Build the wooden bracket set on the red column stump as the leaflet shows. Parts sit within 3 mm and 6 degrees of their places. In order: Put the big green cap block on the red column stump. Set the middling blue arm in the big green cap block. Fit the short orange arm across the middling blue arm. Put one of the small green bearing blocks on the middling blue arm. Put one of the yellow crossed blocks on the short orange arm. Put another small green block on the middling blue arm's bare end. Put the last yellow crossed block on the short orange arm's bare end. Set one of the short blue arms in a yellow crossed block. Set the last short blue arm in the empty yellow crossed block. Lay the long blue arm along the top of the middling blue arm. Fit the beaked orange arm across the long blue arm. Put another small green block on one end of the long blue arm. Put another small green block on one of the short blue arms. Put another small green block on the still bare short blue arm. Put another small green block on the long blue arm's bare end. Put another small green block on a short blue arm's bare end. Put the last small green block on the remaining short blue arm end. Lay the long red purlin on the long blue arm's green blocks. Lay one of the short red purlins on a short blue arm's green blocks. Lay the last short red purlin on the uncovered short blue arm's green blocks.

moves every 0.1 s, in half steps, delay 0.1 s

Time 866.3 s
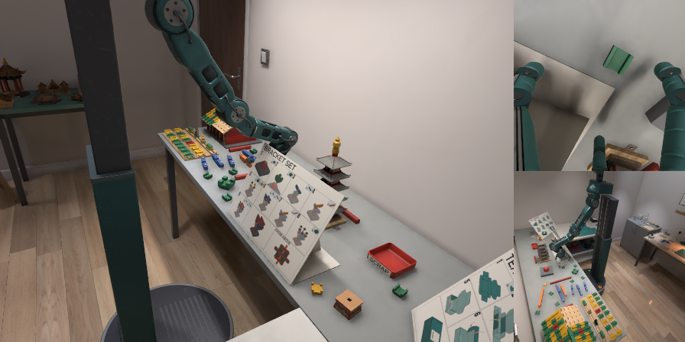C527 R520671537500600500589500545148t500416653i573542653m427542653e485581515

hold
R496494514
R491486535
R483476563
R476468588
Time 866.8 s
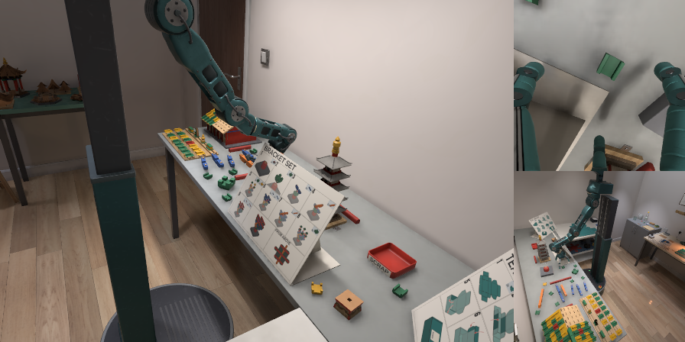C527 R519669540500600500589500545148t500416653i573542653m427542653e485581517

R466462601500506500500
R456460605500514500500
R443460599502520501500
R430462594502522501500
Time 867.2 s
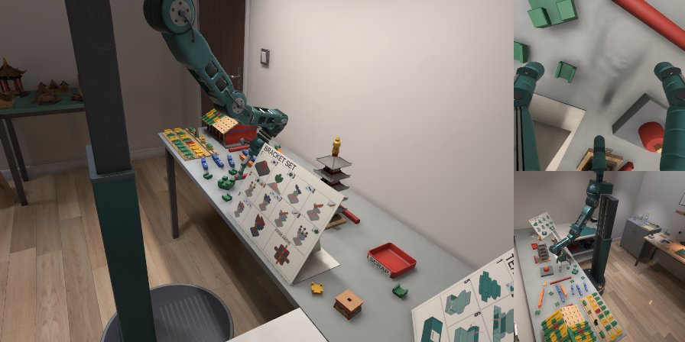C527 R510660564501600500592500539148t500416653i573542653m427542653e483578527

R423464589502522501500
R421462590502520501500
R421464590502520501500
R421464590502520501500
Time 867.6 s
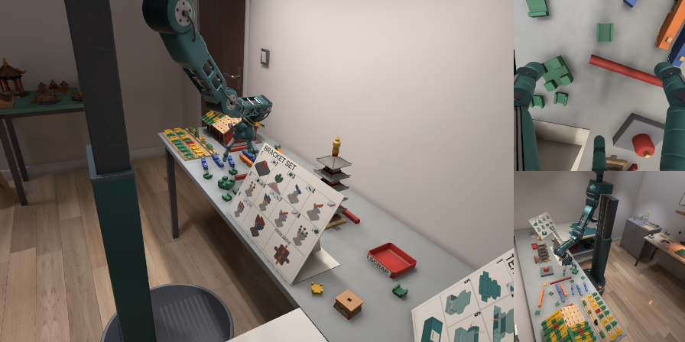C527 R493652584501600500597499523148t500416653i573542653m427542653e475578534

R425464585500520500500
R429466580499520502500
R440474565501516503500
R457480547502510501500
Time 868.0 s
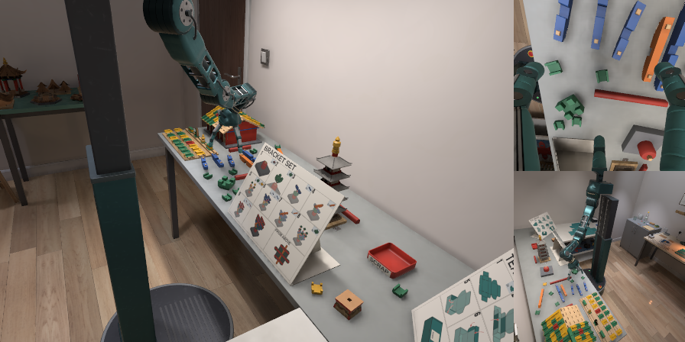C527 R477644602500600499600500509148t500416653i573542653m427542653e469574544

R478488525502506501500
R491496509
hold
hold
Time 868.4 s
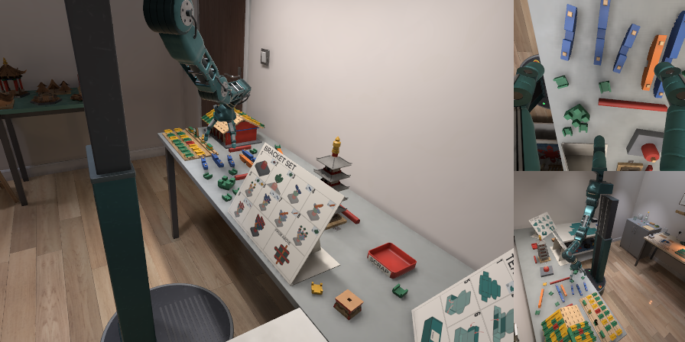C527 R472643607500600500600500505148t500416653i573542653m427542653e467571548

hold
R501498498503500499500
R498490484510500498500t500506500i495497500m505497500
R493480466515500496500t500512500i490494500m510494500
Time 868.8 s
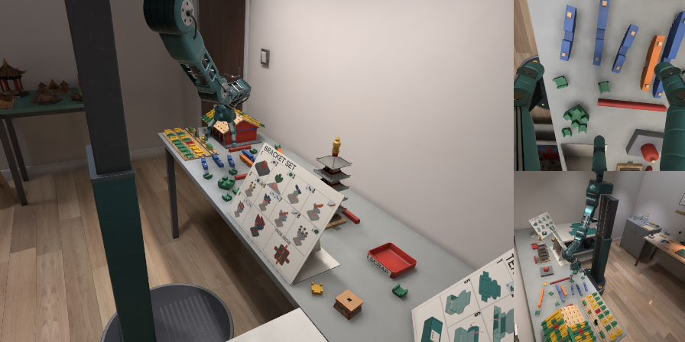C527 R472642607500600502600500505148t500416653i573542653m427542653e466572547

R489472451522500495500t500511500i490494500m510494500
R486468443527500492500t500509500i491495500m509495500
R485466441527500492500t500506500i491495500m509495500
R488470449525500493500t500505500i491495500m509495500
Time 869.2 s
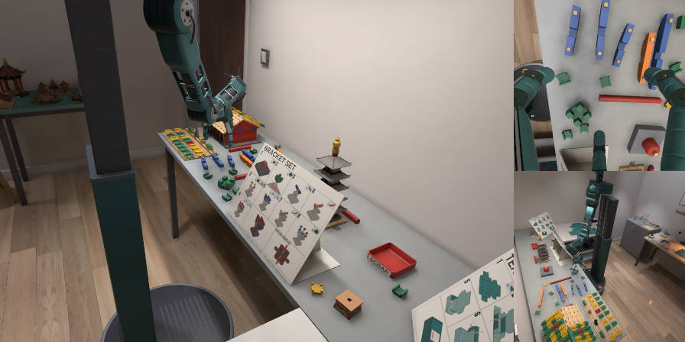C527 R470636596505598519600494504124t500429653i561535653m439535653e460586529

R491476461519500496500t500505500i491495500m509495500
R494488480512500499500t500507500i491495500m509495500
Rt500508500i490494500m510495500
R502500501t500508500i496498500m504498500
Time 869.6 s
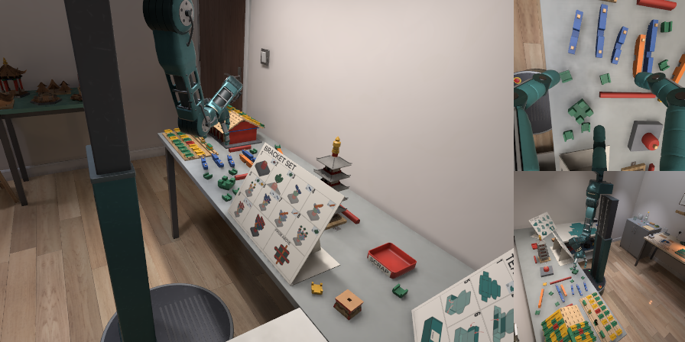C527 R468631590508595532600491503102t500437653i550529653m450529653e455592514

Rt500508500i496498500m504498500
R500500500t500508500i497499500m503498500
Rt500498500i496498500 B499500504
Rt500505499i487492498m513492498 B498500512
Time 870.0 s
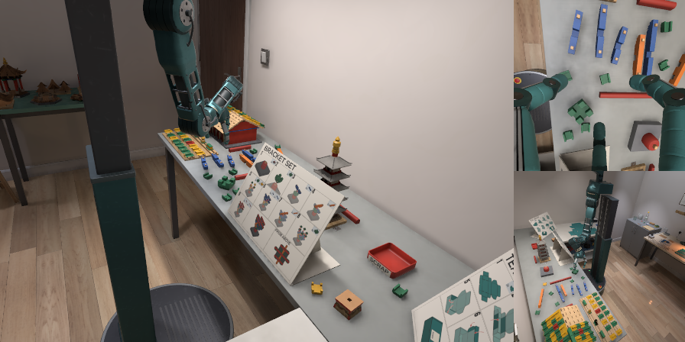C527 R469631590507595531600491503089t500446653i545526653m455526653e455592514

Rt500503500i499500500m501500500 B497500524
R497500501t500508499i493496499m507496499 B495500535
Rt500501500i506503500m494503500 B494500544
B493500552
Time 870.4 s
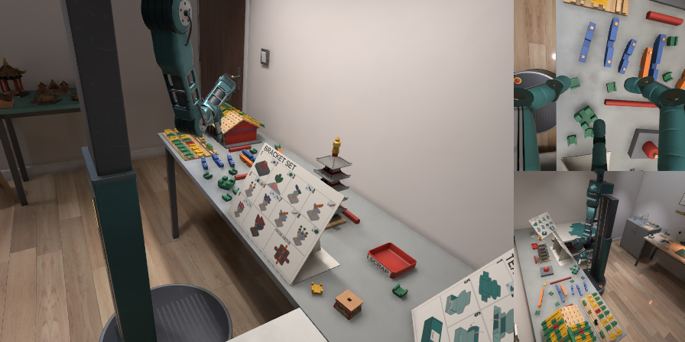C527 R458631592505595532599491511075t500451652i538522652m462522652e452592516

B492500559
R498500499 B490499566
B489499571
B489499575
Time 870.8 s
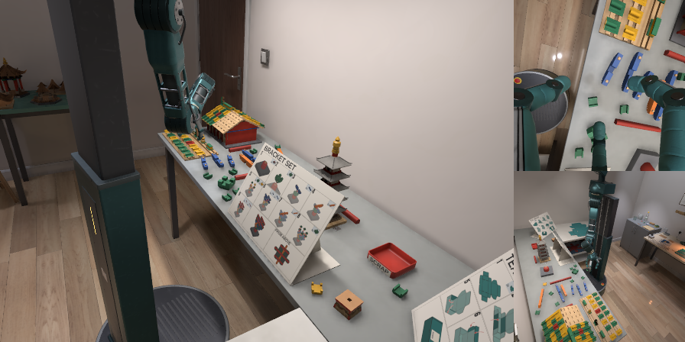C527 R437631594500595532596491527083t500450652i543525652m457525652e442592518

B489499578
B489499579
B489499579
B489499577
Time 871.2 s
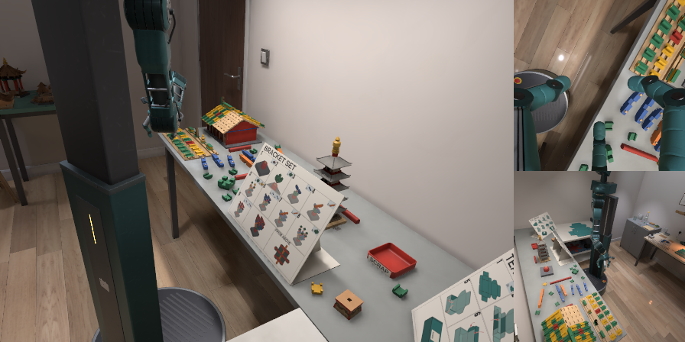C527 R407631591492595531587491549084t500450652i543525652m457525652e430592517

B489499573
B490499569
B491499564
B492499557
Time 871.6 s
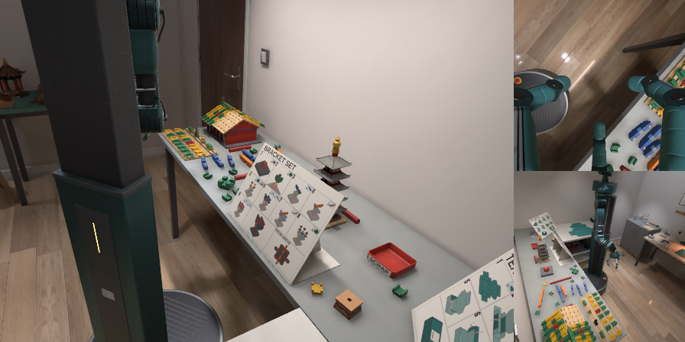C527 R376631579485595528572491569084t500450652i543525652m457525652e418592515

B493499548
B494500539
R503498501 B496500530
B497500520
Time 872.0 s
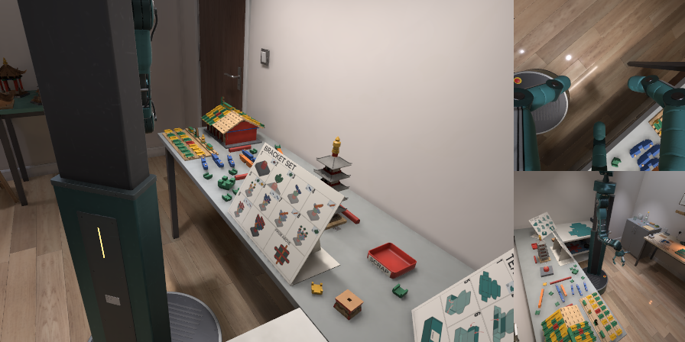C527 R361631570481595526562491578084t500450652i543525652m457525652e410592511

B499500510
B504500507
R502500501 B514500516
R501502504 B527500531
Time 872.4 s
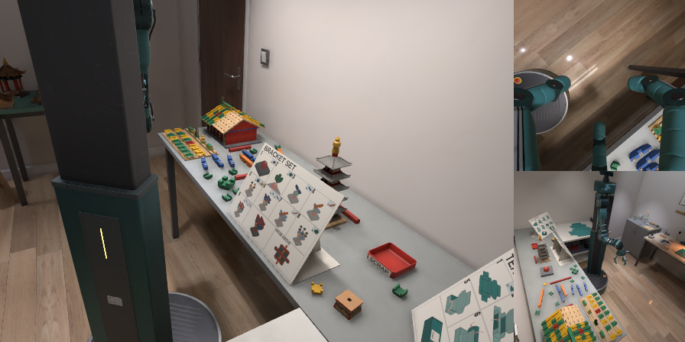C527 R357631568480595525559491580084t500450652i543525652m457525652e409592511

B539501545
B549502557
R497504507 B556503565
B561504570
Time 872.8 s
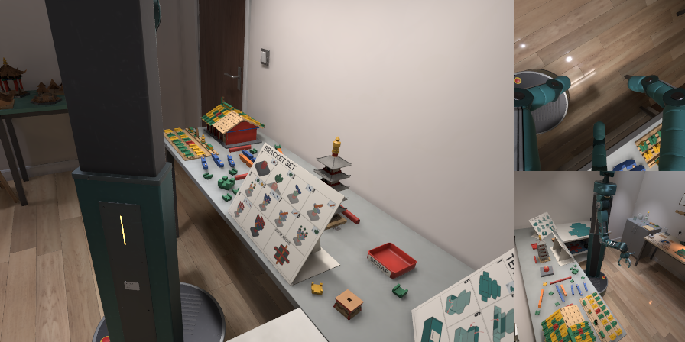C527 R347631577477595522547491588084t500450652i543525652m457525652e406592525

B563504573
B562504571
B559504567
B552503559
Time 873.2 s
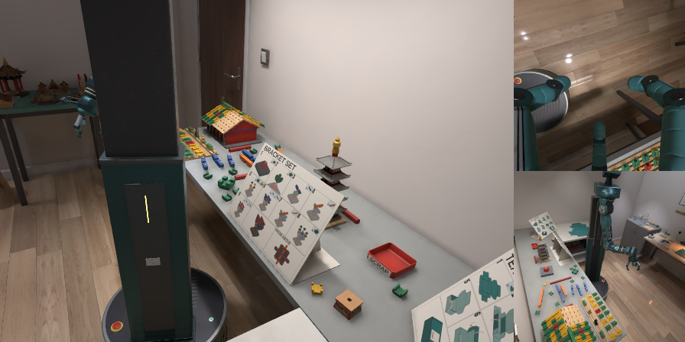C527 R328631587472595516527491596084t500450652i543525652m457525652e397592549

B544503549
R501498496 B533502537
B521501522
R503496495 B509501507
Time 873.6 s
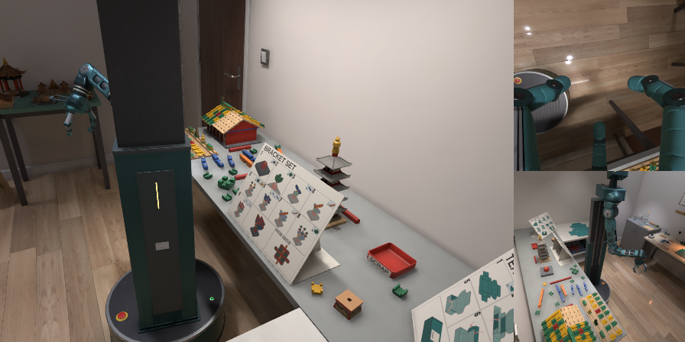C527 R314632592471595512513491599084t500450652i543525652m457525652e387592565

R505496497 B508501493
B517501479
B531500464
B543499451
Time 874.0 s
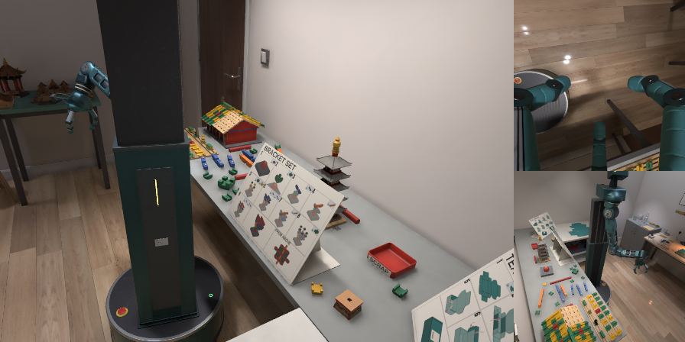C527 R315630598471595514516490598084t500450652i543525652m457525652e386592570

R497506516 B553498441
B559497435
R504500502 B562497431
B562496431
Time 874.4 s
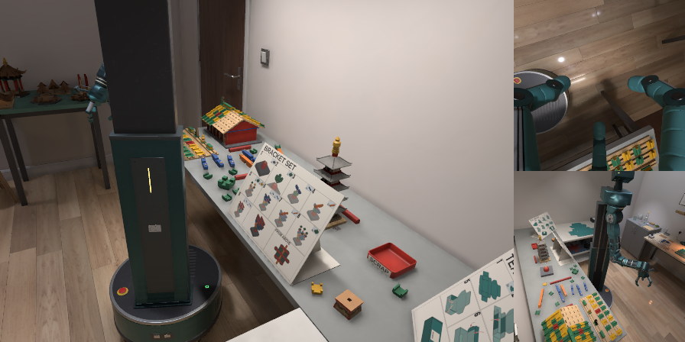C527 R322632640474595518533491594084t500450652i543525652m457525652e387592595

B560496433
B554497439
B546497450
B535498461
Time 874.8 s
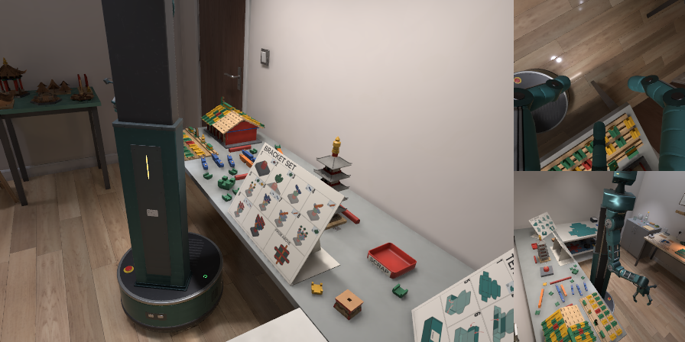C527 R339632679477595523550492586084t500450652i543525652m457525652e394592624

B523499476
R498496490 B510499489
B502499490
B499499480
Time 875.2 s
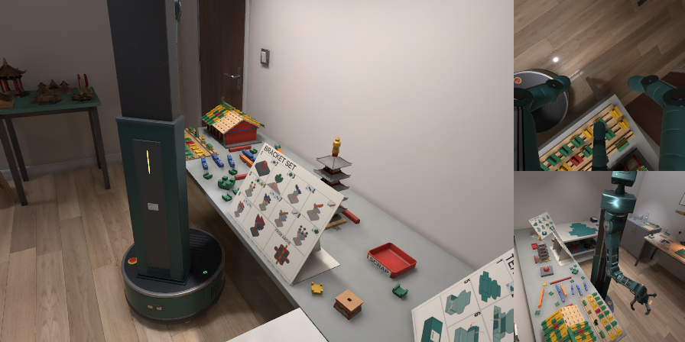C527 R347632693479595524556492582084t500450652i543525652m457525652e399592637

B499499462
R503500503 B500499447
B500499438
B500499434
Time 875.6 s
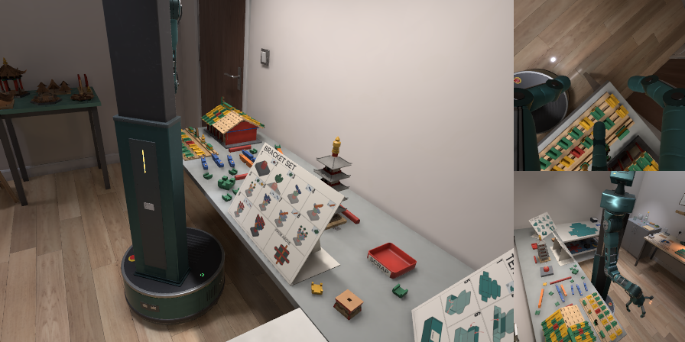C527 R359631699483595527566491575084t500450652i543525652m457525652e403592637

B500499434
B500499439
B500499449
B500499463
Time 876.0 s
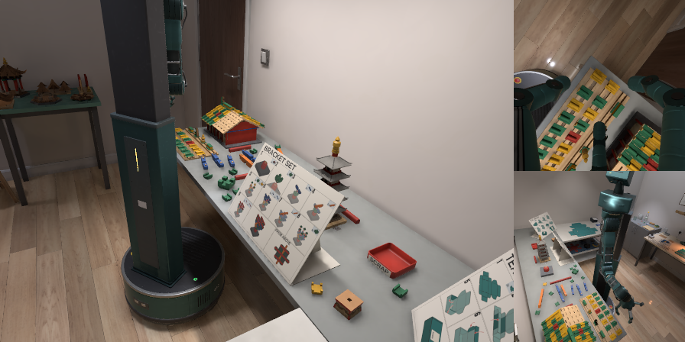C527 R380631706488595530579491560084t500450652i543525652m457525652e412592637

B500499479
hold
R497500499
hold
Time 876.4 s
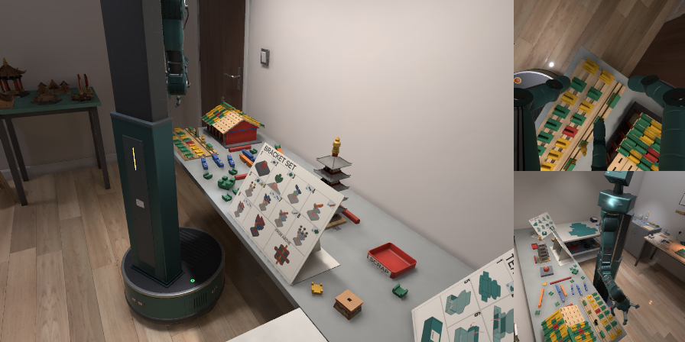C527 R387631708489595530582491556084t500450652i543525652m457525652e415592637

hold
hold
hold
R502476499507500503500 B500500500
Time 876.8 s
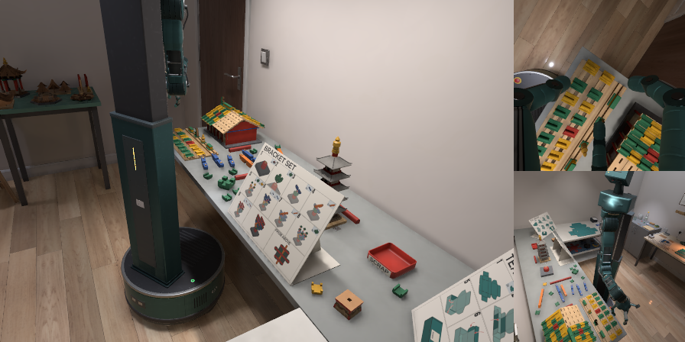C527 R386631707490595530582491556084t500450652i543525652m457525652e415592637

R506450494513504508500
R529438476507522514500
R556440458495542518500
R581462444483562518500
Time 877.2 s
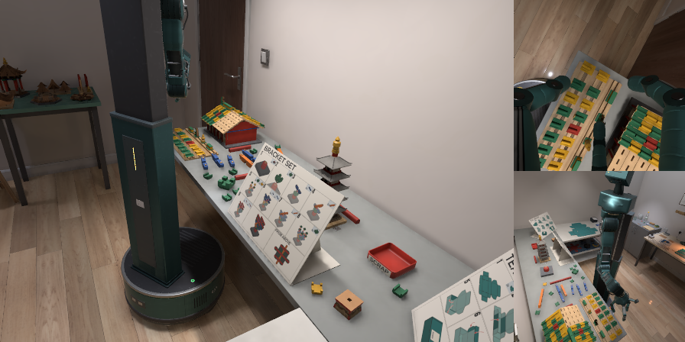C527 R390621704486592536589495546084t500450652i543525652m457525652e417593632

R596486434473576518500
R601500428473580518500
R600502426478582517500
R600500426482584517500
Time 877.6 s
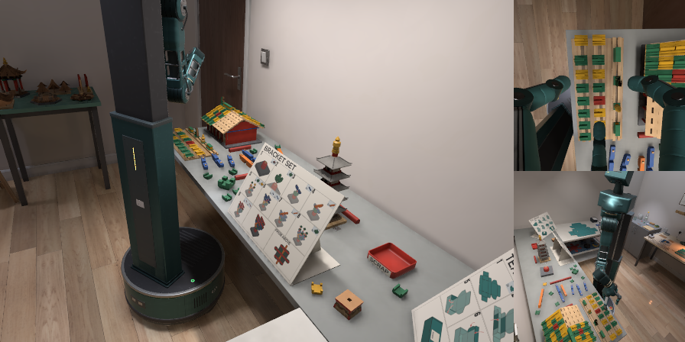C527 R411617689490596526599512491084t500450652i543525652m457525652e420595618

R602500425485584517500
R602502422486584514500
R599504422486584514500
R595508415487586513500
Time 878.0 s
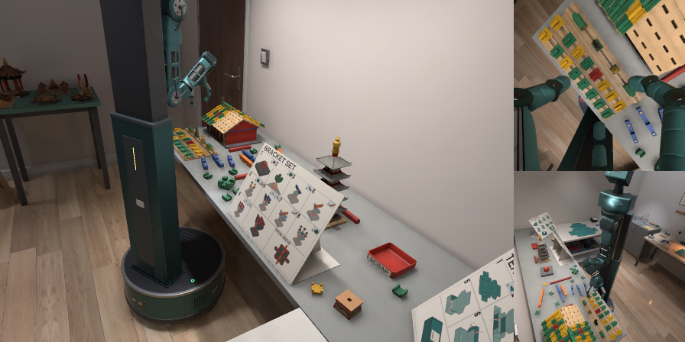C527 R433617673492597521572520433084t500450652i543525652m457525652e413595605

R589510410486586512500
R581512405485584510500
R577516399485584510500
R568520392487584509500
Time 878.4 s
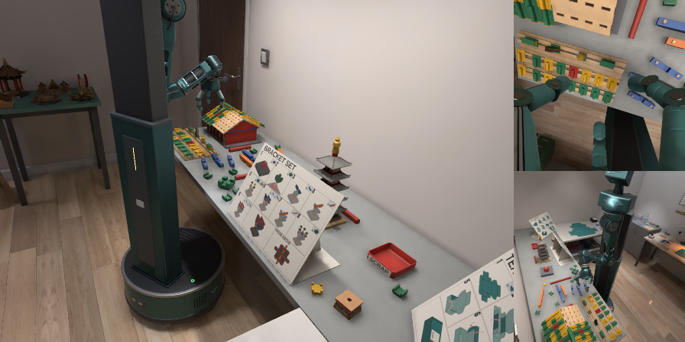C527 R449619655493598517523518404084t500450652i543525652m457525652e403594605

R560522388486586507500
R549526386487586506500
R541528381487584506500
R532530378487582506500
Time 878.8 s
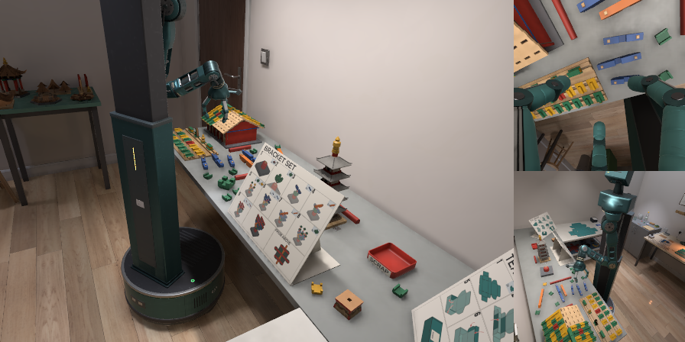C527 R463624628496599513452509413084t500450652i543525652m457525652e397593614

R529532377487584506500
R528532376488584503500
R528532376488584503500
R526532377488584503500
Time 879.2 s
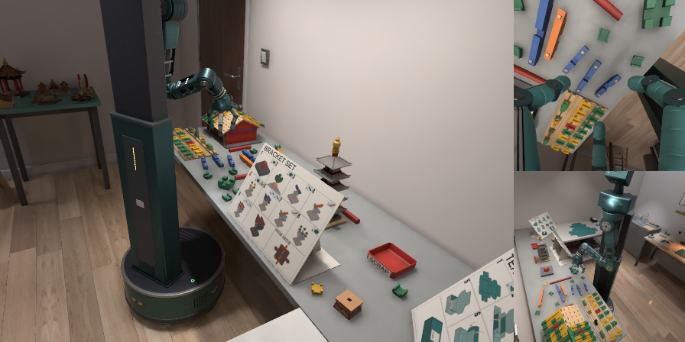C527 R470630602498600508410502457084t500450652i543525652m457525652e400593622

R525532378489582502500
R523530384491578501500
R522528392490572499500
R517522417490556499500
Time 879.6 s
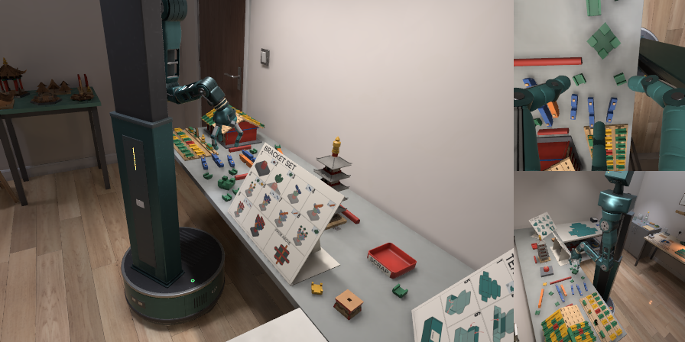C527 R474636580499600505400499510084t500450652i543525652m457525652e408594620

R513514443493538500500
R506508469496520501500
hold
hold
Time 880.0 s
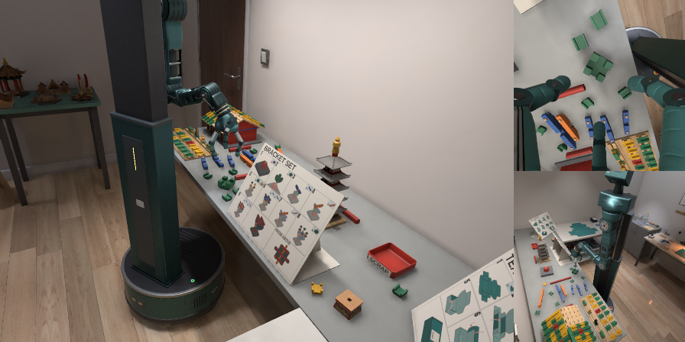C527 R477640566500600501408500540084t500450652i543525652m457525652e413595617

hold
R500504500
R500514500e500514500
R500530500e500532500
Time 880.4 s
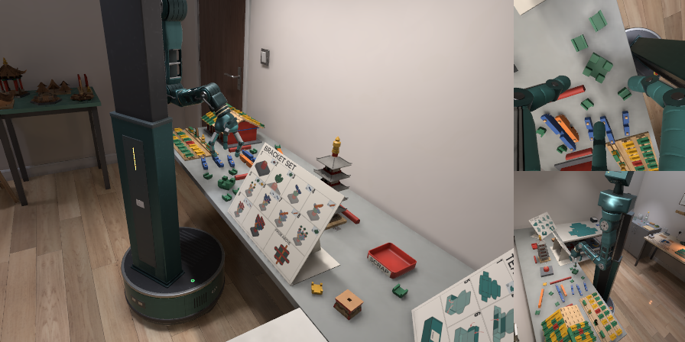C527 R477640566500600500408500540084t500450652i543525652m457525652e413595617

R501542502e500542500
R501552502e498542501
R500550500e498542501
R500542500e500542500
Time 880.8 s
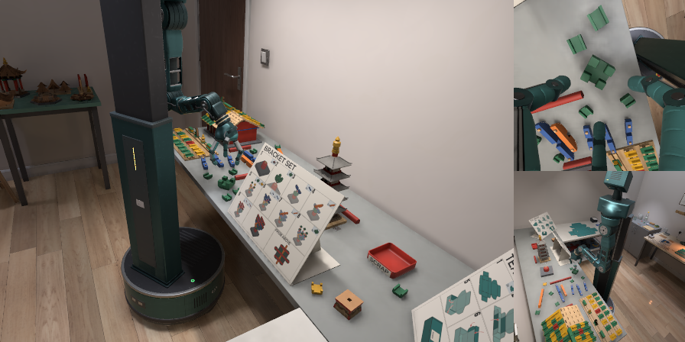C527 R477651566500600500408500540084t500450652i543525652m457525652e413603617

R500538500e500542500
R500540500e500542500
R500542500e500542500
R500542500e500542500
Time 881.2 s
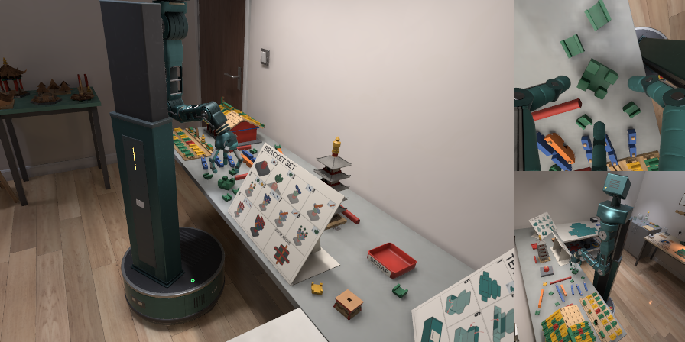C527 R477660566500600500408500540084t500450652i543525652m457525652e413612617

R500532500e502542499
R500518500e502532499
hold
hold
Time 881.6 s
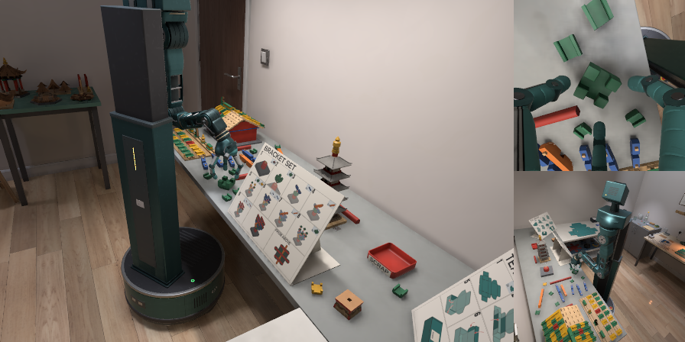C527 R477665566500600500408500540084t500450652i543525652m457525652e413621617

hold
hold
hold
R500514500
R500528500
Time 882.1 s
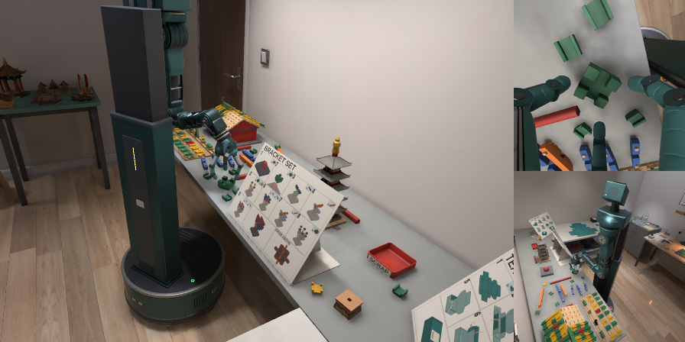C527 R477665566500600500408500540084t500450652i543525652m457525652e413621617

R501534502
R501536502
R500534500
R500526500
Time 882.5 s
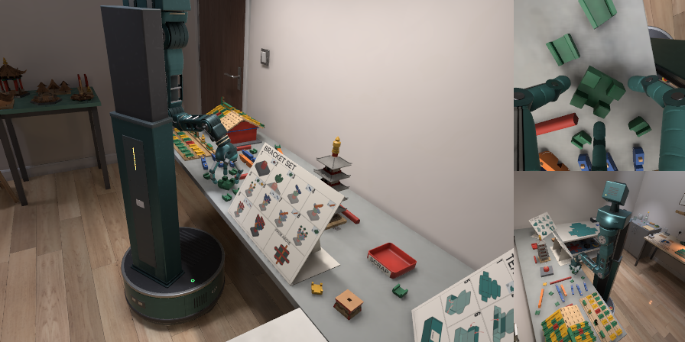C527 R477672566500600500408500540084t500450652i543525652m457525652e412621617

R498514501
hold
R500502500
hold
